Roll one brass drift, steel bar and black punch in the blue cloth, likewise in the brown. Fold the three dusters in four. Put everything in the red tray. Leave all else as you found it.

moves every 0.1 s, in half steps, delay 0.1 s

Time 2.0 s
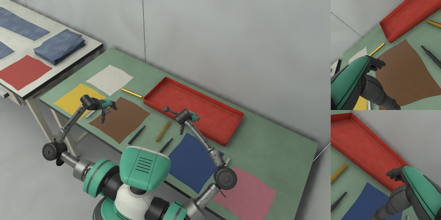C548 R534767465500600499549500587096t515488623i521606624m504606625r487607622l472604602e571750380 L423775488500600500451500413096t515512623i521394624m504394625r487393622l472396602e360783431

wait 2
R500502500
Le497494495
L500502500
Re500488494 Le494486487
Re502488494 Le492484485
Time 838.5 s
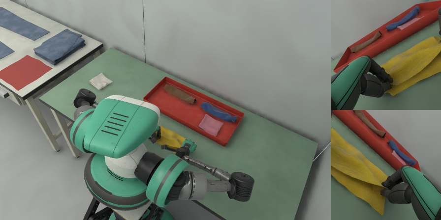C548 R536807448511598519542478588000t516547624i525553627m506546625r490543556l478542551e582737364 L495807473526596510446523419000t514461624i524453625m506455624r490457556l478458551e396741486

R496500488 L497502497
R496500492
hold
hold
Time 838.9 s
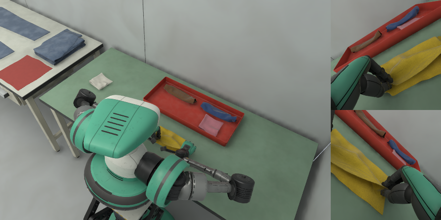C548 R535807446511598519542478588000t516547624i525553627m506546625r490543556l478542551e582737363 L495807473526596510446523419000t514461624i524453625m506455624r490457556l478458551e396741485

hold
Rt503530483i494480491m498486490l500500501 Lt506466482i494515492m498512492
Rt501510493i498497498m500501497r500498504 Lt503483492i499501499m500498498r500500503l501502502
Rt499487500i499510499m501516500r500496506l501497505 Lt501506499i501485501m501484501r500504506l501503505
Rt499479501i499515499m501518501r500499505l501497507 Lt501515501i501480501m500477502r500504507l501502507
Rt498474502i499514498m500522501r500500503 Lt500517501i499480500m500478502r500501506l500501506
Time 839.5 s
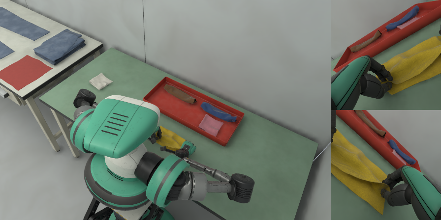C548 R535807446511598519542478588000t517543622i524559626m506555624r490540561l478540554e582737363 L495807473526596510446523419003t515462623i525445625m507445624r490459561l479461555e396741485

Rt499484501i500509499m499512500r500500502l500500503 Lt500511501i499489500m500489501l500500503
Rt499495500i500502500m499504500r500500502l500500502 Li499497500m500498500r500500502
Rt500501500r500500502 Lr500500501l500500501
Rr500500502 L498500499t499503500r500500501
R501502498r500500502 L498502499
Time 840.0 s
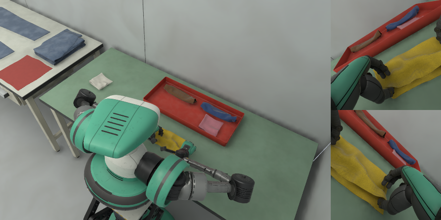C548 R535807446511598519542478588032t515523624i524570625m506570625r490541564l478539559e582737363 L495807473526596510446523419030t516475624i524430626m506430625r490460565l479461559e396741485

R500502494 L497504497
R499502491 L495504496
R499502491 L496504494
R500500494 L495502496t499503501
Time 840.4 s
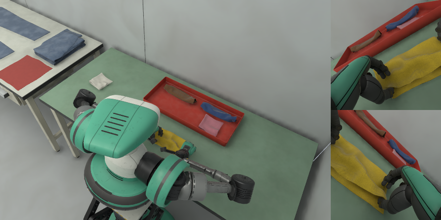C548 R535807445511598519542478588030t515524624i524569625m506570625r490540566l478539559e582737362 L494807472526596510446522419029t515475624i524431626m506430625r490460566l478461560e396741485

R500500494t499499501 L495502496
R501498492 L493502496
R501498492 L494500494t498504501
R500498494 L495500496t498505501
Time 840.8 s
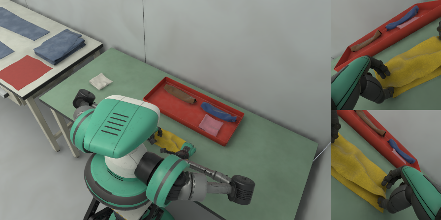C548 R535807444511598519542478588029t516525624i524569625m506570625r490540566l478539559e582737361 L493807471526596510446522419029t516474624i524431626m506430625r490460566l478461560e395742485

R499498496 L496500499
Rt499499500
hold
hold
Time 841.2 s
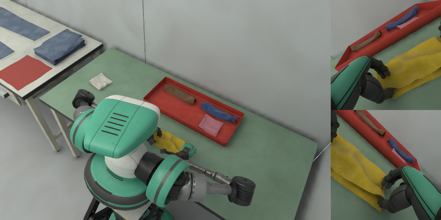C548 R535807443511598519542478588030t515524625i524569625m506570625r490540566l478539559e582737360 L493807471526596510446522419031t515476625i524431626m506430625r490460566l478461560e395741485

R502490501497498501500t500498500i500502500m500502500 L499492502497502501500t498505500i500498500m500498500
R505480504497496503500 L499482504497504503500t498506500
R507466504494492506500 L500468506494508504500t499504500
R508458503491490508500 L499460508492512506500t501499500
R508454503490486509500 L501454511490516509500t501497500
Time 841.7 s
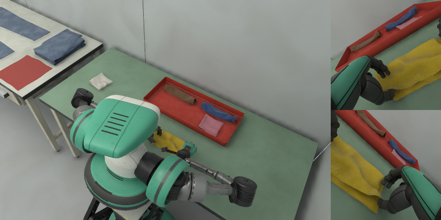C548 R536804443508598517540481590034t515522625i524571625m506571625r490540566l478539559e583734358 L493804471524597506444519420038t514481625i524429626m506429625r490460566l478461560e393739485

R507456504490484511500e506456477 L501454511490520511500t501497500
R503462505491478508500 L504460512493526508500
R499468504494474500500 L508470513496530505500
R496474501495470496500 L511476516501530504500
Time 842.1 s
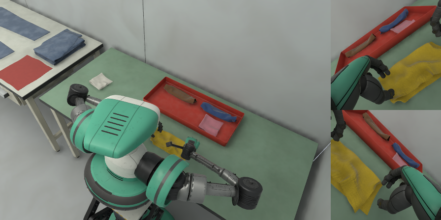C548 R537795444500599511530490595034t515522625i524571625m506572625r490540566l478539559e584726353 L493795473518598497432510427035t515478625i524429626m506428625r490460566l478461560e388731485

R493476502495470496500 L515476518501530504500
R490480503497470497500 L517478518501532504500e504472506
R490482505497470497500 L520482517501532504500
R488484504495470496500 L520484517501532504500
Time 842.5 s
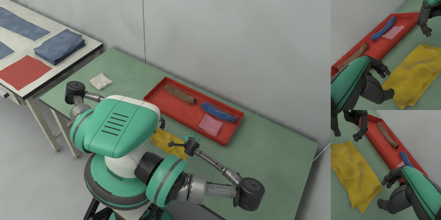C548 R535790444501600508510492599034t515522625i524571625m506572625r490540566l478539559e584722350 L495791477513599494418508444035t515478625i524429626m506428625r490460566l478461560e387726485

R487484506495470496500 L521484518501532504500
R483486507497470497500 L521486518501532504500
R483488507497470497500e501480515 L522488516501532504500
R483490507495472496500 L521490513501532504500
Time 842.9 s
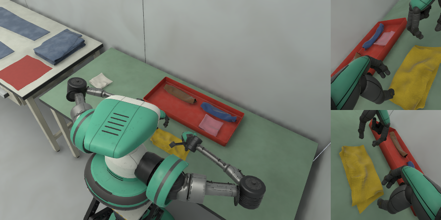C548 R533787445502600505488495599034t515522625i524571625m506572625r490540566l478539559e585720351 L499788480508599492407505464035t515478625i524429626m506428625r490460566l478461560e390722487

R483492507495472496500 L521492513501530504500
R482496509497470497500 L520496509501530504500
R482498509497470497500 L519496506501532504500
R480498508499470497500 L520496503504532501500
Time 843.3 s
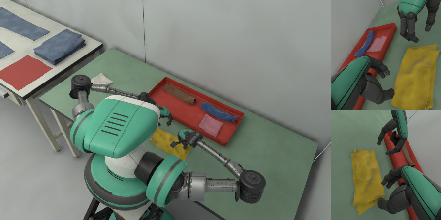C548 R529786447504600503468499595034t515522625i524571625m506572625r490540566l478539559e585717356 L504786483503600491401502485035t515478625i524429626m506428625r490460566l478461560e396720489

R478500509501470496500 L519498500504532499500
R475500511503470497500 L521502494507532498500
R473502512504470495500 L523502493507532498500
R470504513504472495500e497490535 L528502493507532498500e539500509
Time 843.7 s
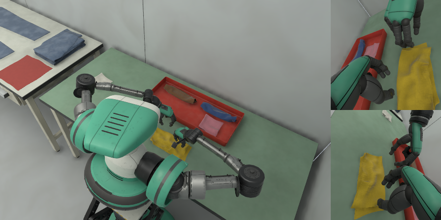C548 R525786449506600504449499586034t515522625i524571625m506572625r490540566l478539559e585715361 L508786483501600494400501507035t515478625i524429626m506428625r490460566l478461560e401720491

R468504514503472497500 L530504491505530497500
R465504516503470497500 L531504489507530498500
R465506518503470497500 L530508487507530498500
R465508518503472497500 L532506487505530497500
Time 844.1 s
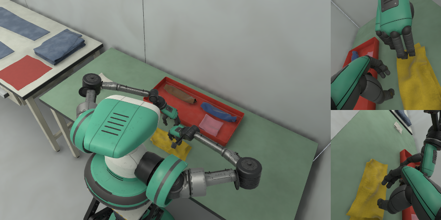C548 R519787452508599508432499573034t515522625i524571625m506572625r490540566l478539559e584714369 L514787481500600498404501529035t515478625i524429626m506428625r490460566l478461560e409721493

R467508516503476497500 L530508487505526497500
R470508513503480497500 L526508486505522497500
R475506513503482497500 L521506488504518499500
R482506509503486499500 L514506490503514499500
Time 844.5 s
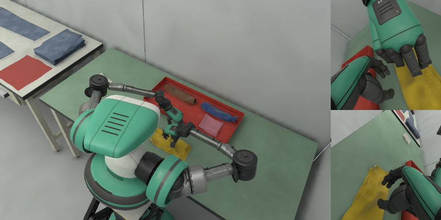C548 R512788455508599511420500560034t515522625i524571625m506572625r490540566l478539559e582714377 L520788479502600502411501547035t515478625i524429626m506428625r490460566l478461560e417723493

R487504506502490501500 L511504493503510499500
R492502504 L506502496
R497500501500498500500
hold
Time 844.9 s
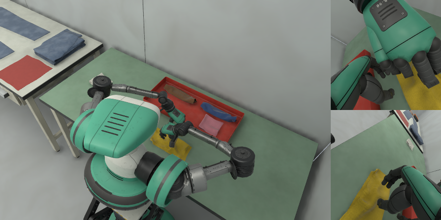C548 R509789457508599513416500554034t515522625i524571625m506572625r490540566l478539559e581715380 L522789477502600503415500553035t515478625i524429626m506428625r490460566l478461560e420724493

hold
hold
R498502499 L498502499
R498506499 L497506497
R497512497 L496512494
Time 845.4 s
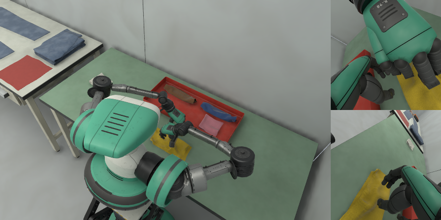C548 R509790457508599513416500554034t515522625i524571625m506572625r490540566l478539559e581715381 L522790477502600503415500553035t515478625i524429626m506428625r490460566l478461560e420725493

R497516497e498500506 L496516494
R497522497 L494520494e500502500
R497524497 L492524491e500502500
R497526497 L492526491497500501500
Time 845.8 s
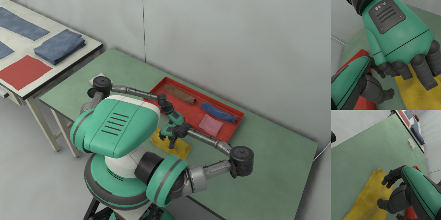C548 R509793457508599513416500554034t515522625i524571625m506572625r490540566l478539559e581716382 L521793476502600503415500553035t515478625i524429626m506428625r490460566l478461560e420725493

R497528497497498501500 L494528494
R496528499 L496528494
R498528499 L496528494
R499528497 L497528497500498500500
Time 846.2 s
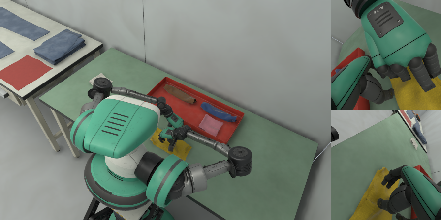C548 R508799456507599512415500553034t515522625i524571625m506572625r490540566l478539559e580718383 L520799475502600502415500553035t515478625i524429626m506428625r490460566l478461560e420727493

R499528497 L498528499
R500528500 L501528498
R500526500 L501528498
R500522500 L500522500
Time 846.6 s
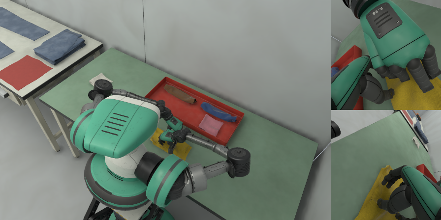C548 R508805456507599512415500553034t515522625i524571625m506572625r490540566l478539559e580722384 L520805474501600502415500552035t515478625i524429626m506428625r490460566l478461560e420730493

R500518500 L500518500
R500514500 L500514500
R500510500 L500510500
R500506500
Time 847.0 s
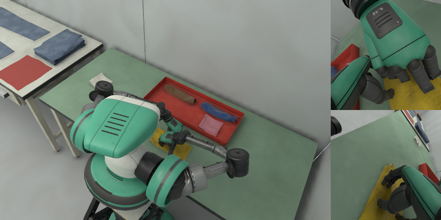C548 R508808456507599512415500553034t515522625i523571625m506572625r490540566l478539559e579724385 L520808474502600502415500552034t515478625i524429626m506429625r490460566l478461560e421732492

L497506501
hold
Rt501501499
hold
Ri501502501 Lt501499500
hold
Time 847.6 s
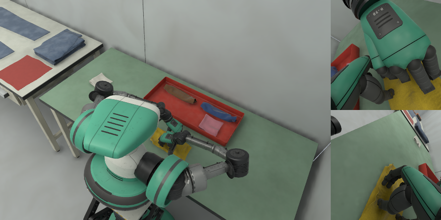C548 R507809456507599512415499553034t515522624i523570625m506572625r490540566l478539559e579724385 L520808474502600502415500552034t515478625i524429626m506429625r490460566l478461560e421733492

Rt500502500i500499500m500497500 Lt501496500i500504500m500503500
Rt500504500i500496500m500495500 Lt500495500i500506500m500505500
Lt500495500m500505500
Ri500496500m500495500 Lt500495500i500506500m500505500
Rt500503500i500496500m500495500 Lt500495500i500506500m500505500
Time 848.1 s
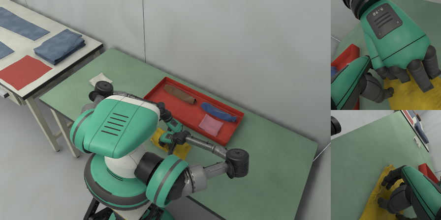C548 R507809456507599512415499553027t515526624i523568625m506567625r490540566l478539559e579724385 L520808474502600502415501552026t515474625i524433626m506433625r490460566l478461560e421733492

Ri500496500m500495500 Lt500495500i500506500m500505500
Rt500503500i500496500m500495500 Lt500495500i500506500m500505500
Rt500503500i500496500m500495500 Lt500495500i500506500m500505500
Rt500503501m500495500 Lt501495500i500506500m500505500
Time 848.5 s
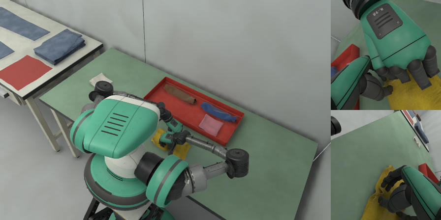C548 R507809456507599512415499553019t515528624i523563625m506561625r490540566l478539559e579724385 L520808474502600502415501552014t514469625i524440626m506439625r490460566l478461560e421733492

Rt500504501i500496501m500495500 Lt501494500i500507500m500505500
Rt500505500m500495500 Lt501494500i500507500m500506500
Rt500507500i500495500m500495500 Lt500493500i499503499m500506500
Rt500507499i500493499m500495499 Lt500498499m500506499
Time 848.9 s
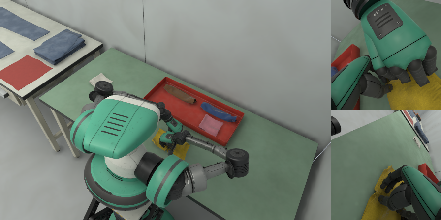C548 R507808456507599513415499553011t515531625i523560626m506555626r490540566l478539559e579724385 L520808474502600502415501552005t515465625i525446627m507445626r490460566l478461560e421733492

Rt501507499i500493499m500494499 Li499500499m500507499
Rt501505499i500499499 L499508502t502486496i499508497m499506497l501500499
Ri500498499m500499499 Lt503471489i497514494m498511493r500500497l501499498
Rt503520493i498490496m499493495r500500498l501500499 Lt506458480i494519491m498516489l501500497
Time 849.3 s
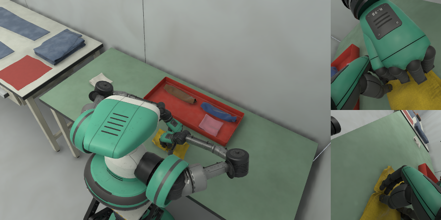C548 R507808456507599513415499553005t514533625i524556626m506551626r490540566l478539559e579724385 L520808474502600502415501552001t514465625i523450625m507449626r490460566l479461560e421733492

Rt505534485i497483493m499486491r500500497l501500497 Lt506456477i493519491m498518488r500500497l501500497
Rt507541479i495480491m499482489r500500497 Lr500500497
Rr500500497l501501497 Lr500500497l500500497
Ri494484492r500500497 Li493520490r500500497
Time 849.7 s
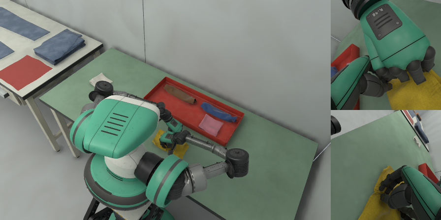C548 R508809456507599512415500553000t513536624i526551624m505551625r490540563l479539557e579724385 L520808474502600502415500552000t515463625i524450626m506449625r490460562l479461556e421732492

Rm499481488r500500497l501501498 Lr500500497l500500498
Ri495483492r500500497l500500498 Lt506457477r500499497l500499498
Rt508539479l500500498 L499506502i493521489
Rr500501497l500500498 Ll500499498
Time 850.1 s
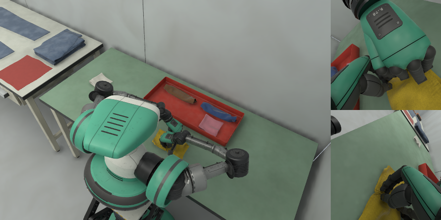C548 R508809456507599512415500553000t512537624i521552625m506552625r490540560l479540554e579724385 L520808474502600502415501552000t515463625i524449626m507449626r491460558l479461553e421733492

Ri498482491l500501498 Lm497519488r499499499l500499499
Ll500499499
Rm498480488r500501499l500501499 Lr500499499l500499499
R501504498l500501499 Lm497519488r500499499
Rr499501499
Rr499501499 Lr500499499
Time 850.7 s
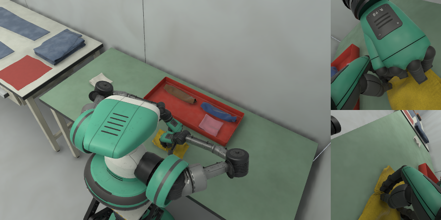C548 R508808456507599512415500553000t513537624i522552625m507552626r490542557l478541551e579724385 L520808474502600502415501552000t515462625i524449626m507448626r490458556l478459551e421733492

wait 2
R501500498 L499502502
R501494498 L499494502
R501484498 L499486502e501488503
R501474498 L500476500i493522489e499480504
